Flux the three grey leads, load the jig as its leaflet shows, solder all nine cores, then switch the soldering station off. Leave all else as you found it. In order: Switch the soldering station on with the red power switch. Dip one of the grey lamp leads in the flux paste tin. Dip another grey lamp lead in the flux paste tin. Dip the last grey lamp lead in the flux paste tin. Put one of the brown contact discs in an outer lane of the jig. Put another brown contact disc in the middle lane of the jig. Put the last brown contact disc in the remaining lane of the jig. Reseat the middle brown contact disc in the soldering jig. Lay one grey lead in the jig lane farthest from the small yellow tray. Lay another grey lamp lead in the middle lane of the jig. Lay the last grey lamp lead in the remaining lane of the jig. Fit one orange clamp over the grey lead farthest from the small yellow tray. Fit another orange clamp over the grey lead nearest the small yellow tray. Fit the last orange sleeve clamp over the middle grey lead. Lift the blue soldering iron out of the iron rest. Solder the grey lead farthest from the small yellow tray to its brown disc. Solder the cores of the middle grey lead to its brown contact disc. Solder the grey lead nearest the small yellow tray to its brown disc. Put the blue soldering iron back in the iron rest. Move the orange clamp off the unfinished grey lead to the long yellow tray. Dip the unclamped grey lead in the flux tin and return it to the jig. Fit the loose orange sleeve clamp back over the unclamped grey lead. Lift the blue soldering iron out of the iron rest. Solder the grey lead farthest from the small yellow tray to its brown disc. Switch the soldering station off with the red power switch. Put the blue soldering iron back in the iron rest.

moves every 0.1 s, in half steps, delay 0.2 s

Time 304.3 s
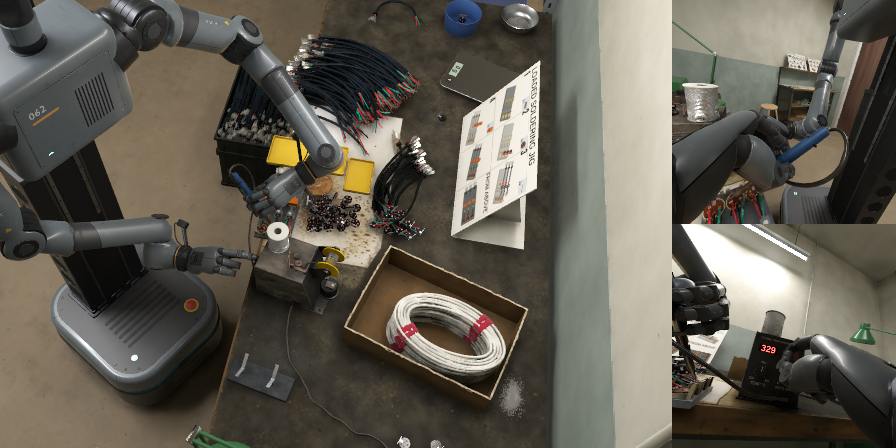C557 R464884466590544500540419458000t535577594i530610620m506540564r487537560e349826449 L467868506425565514536522591010t517465622i525439624m506438624r486436620e459797570

L493504508r498502499
Lr498503499
Lr498503499
Lr498502500
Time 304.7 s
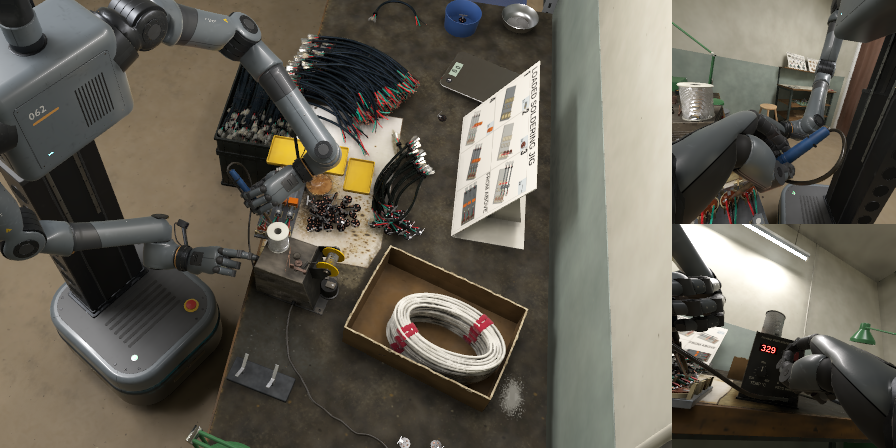C557 R464884466590544500540419458000t535577594i530610620m506540564r487537560e349826449 L466868508425565514536522591010t517465622i525439624m506438624r486436620e458797571

Lr498502500
Lr498502499
Lr498503499
Lr498503499
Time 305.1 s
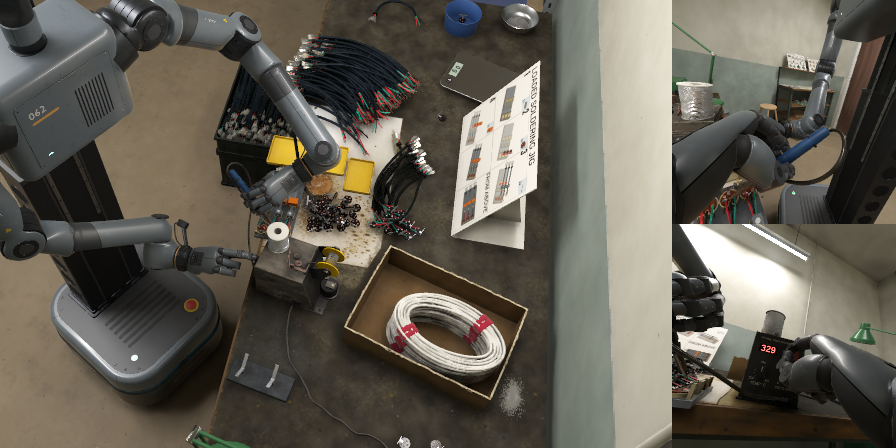C557 R464884466590544500540419458000t535577594i530610620m506540564r487537560e349826449 L466868508425565514536522591010t517465622i525439624m506438624r486436620e458797571

Lr498502500
L502500501r498502500
L502504501r498502499
L502506501r498503499
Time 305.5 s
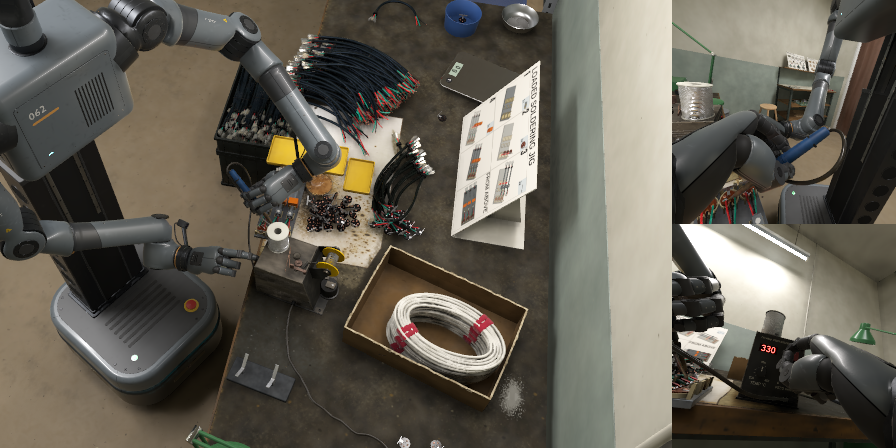C557 R464884466590544500540419458000t535577594i530610620m506540564r487537560e349826449 L466868508425565514536522591010t517465622i525439624m506438624r486436620e458797571

L500506500r498503499
Lr498502500
L499502502r498502500
L499502502r498502500
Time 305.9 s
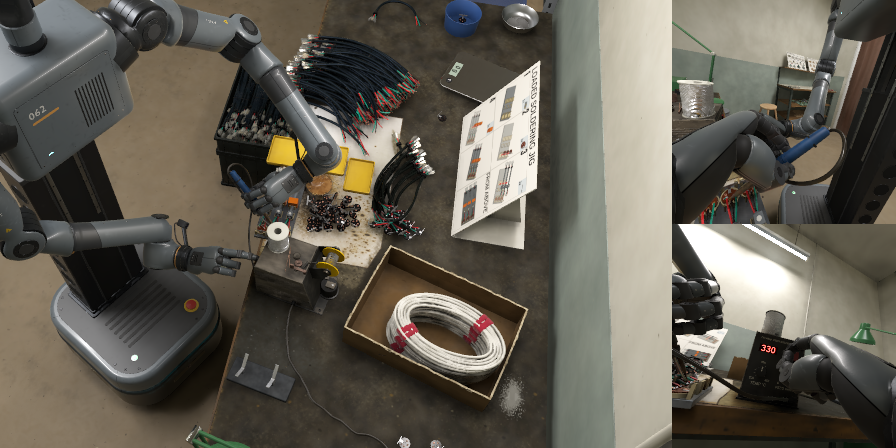C557 R464884466590544500540419458000t535577594i530610620m506540564r487537560e349826449 L466869508425565514536522591010t517465622i525439624m506438624r486436620e458798570

L500502500r498503499
L500502500r498503499
Lr498503499
Lr498502499
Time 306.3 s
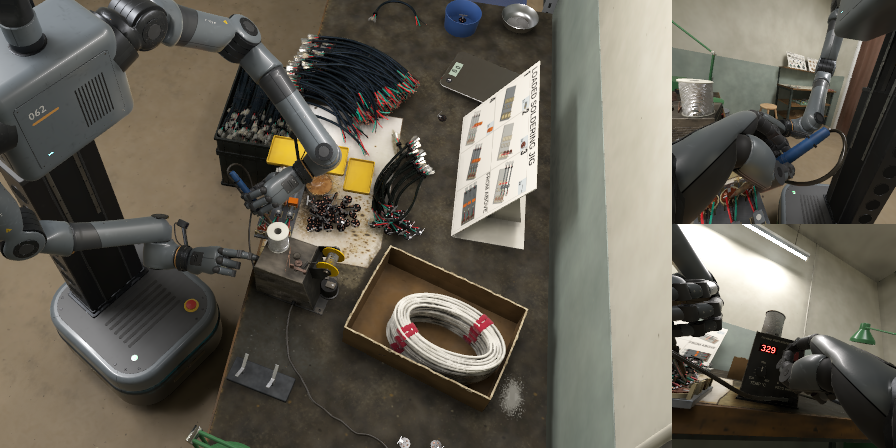C557 R464884466590544500540419458000t535577594i530610620m506540564r487537560e349826449 L466870508425565514536522591010t517465622i525439624m506438624r486436620e458798570

Lr498502499
Lr498502500
Lr498502500
Lr498502500
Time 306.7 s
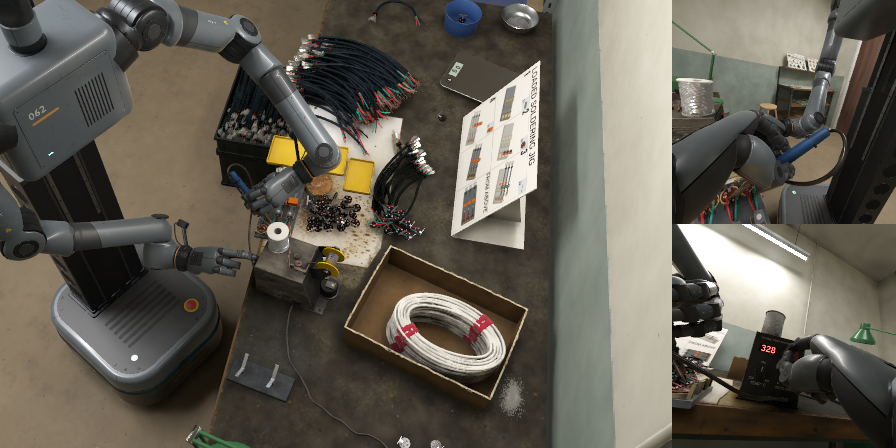C557 R464884466590544500540419458000t535577594i530610620m506540564r487537560e349826449 L466870508425565514536522591010t517465622i525439624m506438624r486436619e458798570

R505500497 Lr498503499
R512500495 Lr498503499
R512498495 Lr498502500
L502500501r498502500
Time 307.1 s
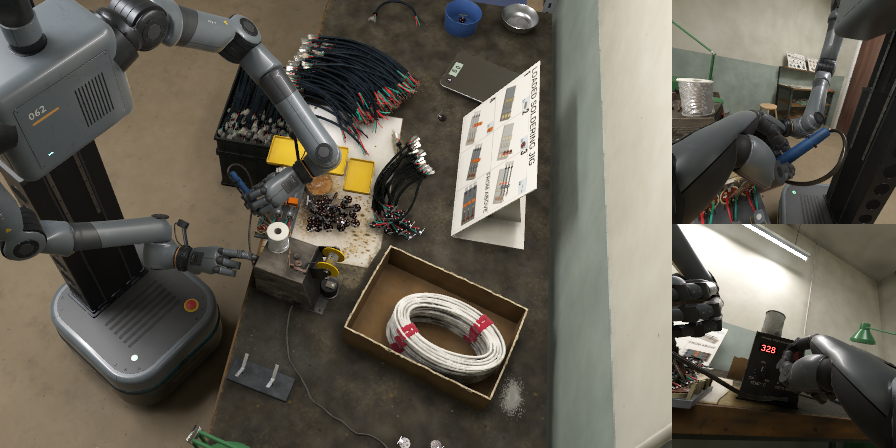C557 R464884466590544500540419458000t535577594i530610620m506540564r487537560e350826449 L466870508425565514536522591010t517465622i525439624m506438624r486436620e458798570

R507500498i500500501 Lr498502500
Lr498503499
Ri500501500 Lr498503499
Ri500502499 Lr498503499
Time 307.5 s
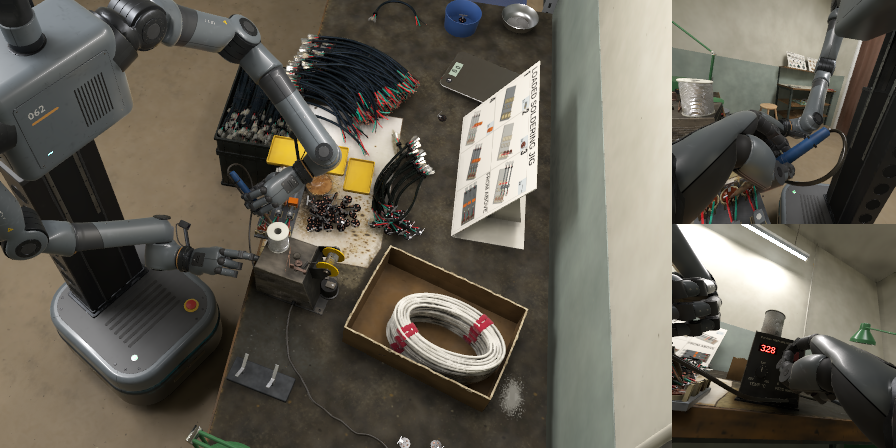C557 R465884466590543500539418458000t535577594i529609621m506540564r487537560e351826449 L466870508425565514536522591010t517465622i525439624m506438624r486436620e458798570

Lr498502499
Lr498502500
R502500501i500503499 Lr498502500
R495500503 L500500500r498502500e506494502
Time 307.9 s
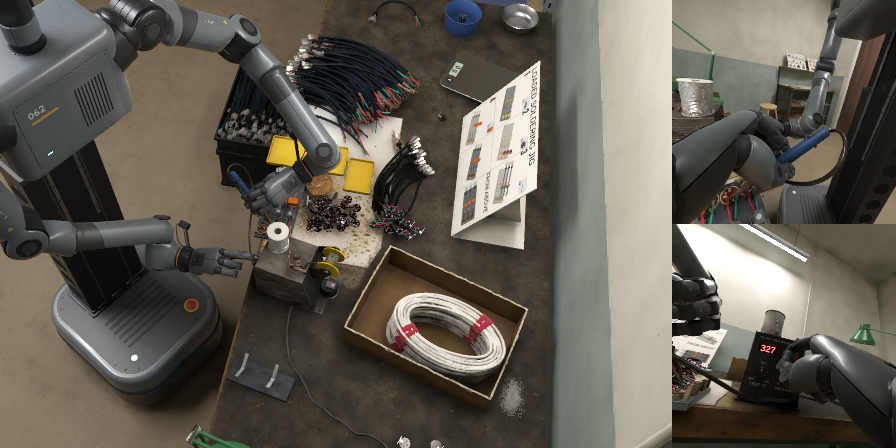C557 R465884466590543500539418458000t535577594i529609621m506540564r487537560e351826449 L466870508425565514536522591010t517465622i525439624m506438624r486436620e458798570

R493500504 Lr498503499
Lr498503499
Ri500499500 Lr498503499
Lr498502499
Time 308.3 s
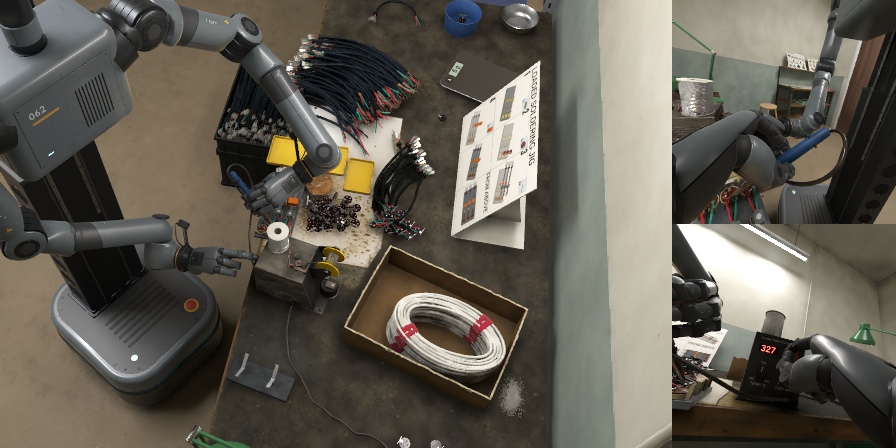C557 R464884466590544500540419458000t535577594i530611620m506540564r487537560e349826449 L466870508425565514536522591010t517465622i525439624m506438624r486436620e459797570

Lr498502500
Lr498502500
Lr498502500
Lr498503499
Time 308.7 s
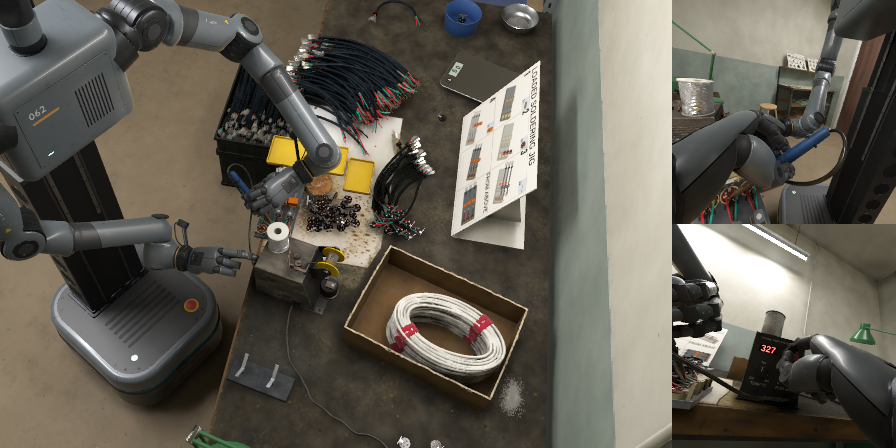C557 R464884466590544500540419458000t535577594i530610620m506540564r487537560e349826449 L466870508425565514536522591010t517465622i525439624m506438624r486436620e459797570

L500498500r498503499
L500494500r498503499
L500492500r498502500
L501490498r498502500
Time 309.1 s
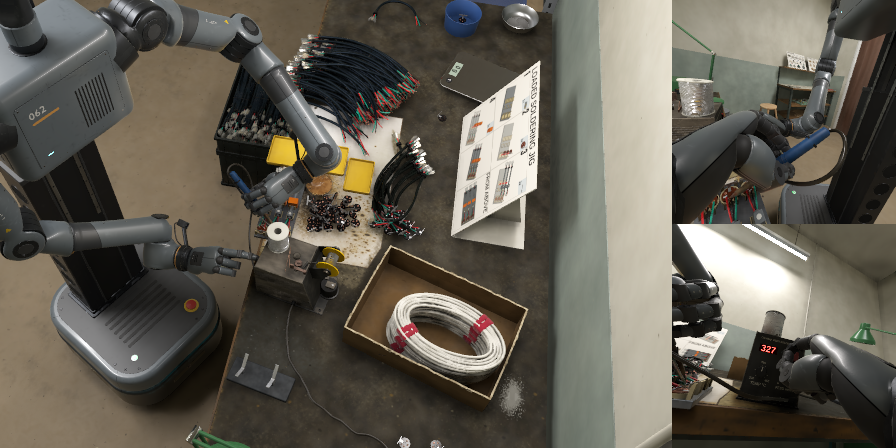C557 R464884466590544500540419458000t535577594i530610620m506540564r487537560e349826449 L466870508425565514536522591010t517465622i525439624m506438624r486436620e459797571

L507490496r498502500
L517492493r498503499
L522494488r499503499
L524498489r499503499
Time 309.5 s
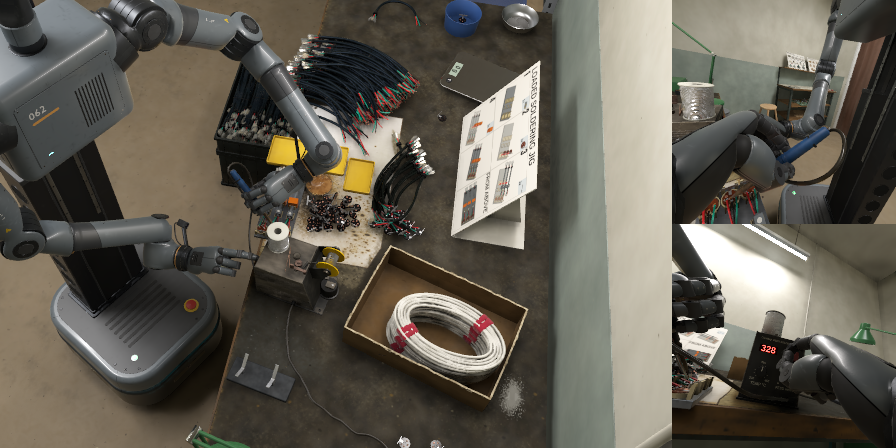C557 R464884466590544500540419458000t535577594i530610620m506540564r487537560e349826449 L467868508425565514536522591010t517465622i525439624m506438624r486436620e460796570

L519502493r498503499
L509504497r498503499
L502504499r498502499
Lr498502500
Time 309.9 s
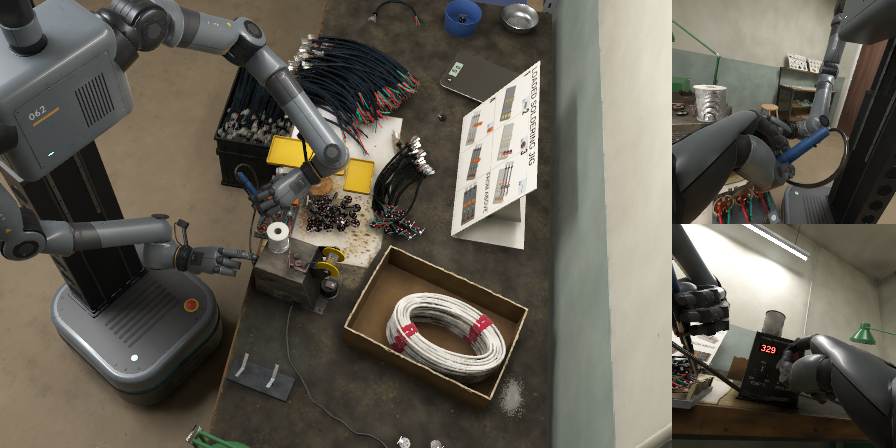C557 R464884466590544500540419458000t535577594i530610620m506540564r487537560e349826449 L471867506425565514536522591010t517465622i525439624m506438624r486436620e461797567

Lr498502500
Lr498502500
Lr499503499
Lm500511496r499503499
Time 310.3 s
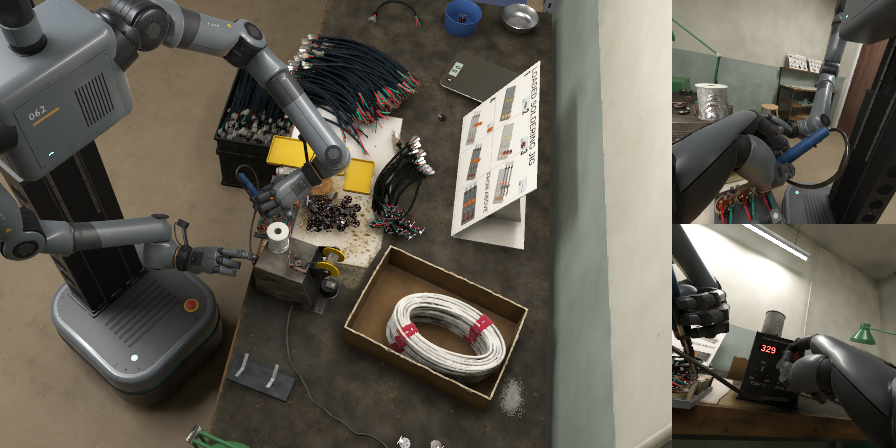C557 R464884466590544500540419458000t535577594i530610620m506540564r487537560e349826449 L472868506425565514536522591010t517465622i525439624m506438624r486436620e462798566

Lr499503499
Lr499503499
Lm500511495r499503499
L502500501r499503499
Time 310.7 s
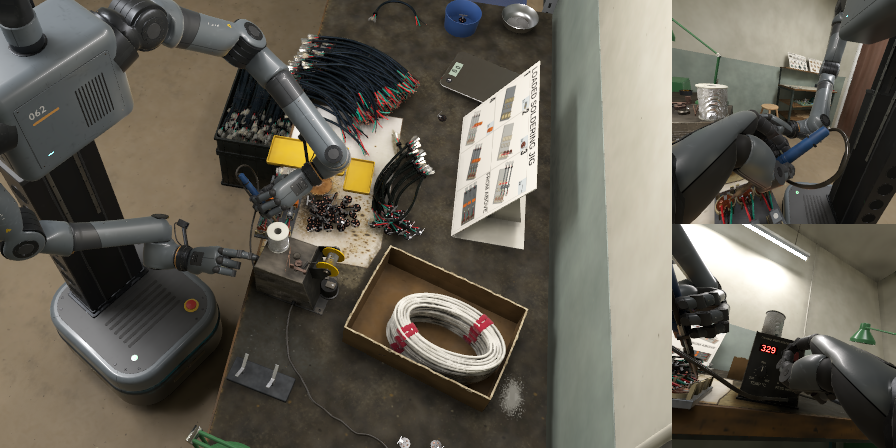C557 R464884466590544500540419458000t535577594i530610620m506540564r487537560e349826449 L472868506425565514536522591010t517465622i525439624m506438624r486436620e462798566

L502504501r498503499
L500506500r498503499
L500506500r498503499
L500504500r498502499
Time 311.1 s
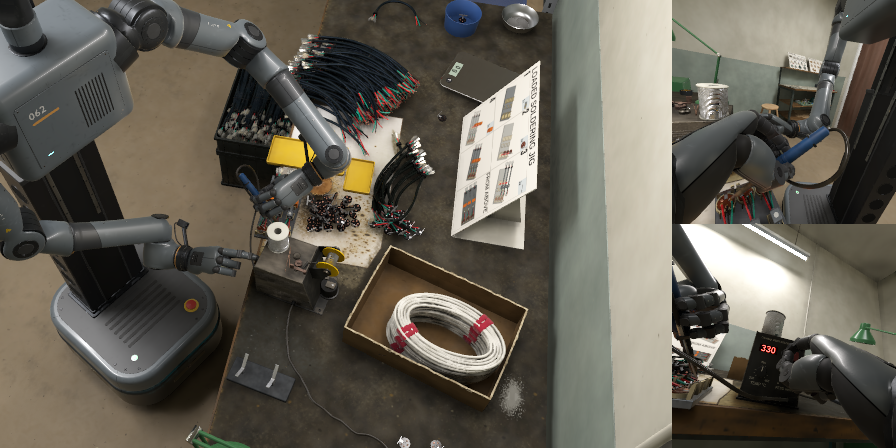C557 R464884466590544500540419458000t535577594i530610620m506540564r487537560e349826449 L472868506425565514536522591010t517465622i525439624m506438624r486436620e462798566

Lr498502499
L500502500r498502500
Lr498502500
Lr498502500
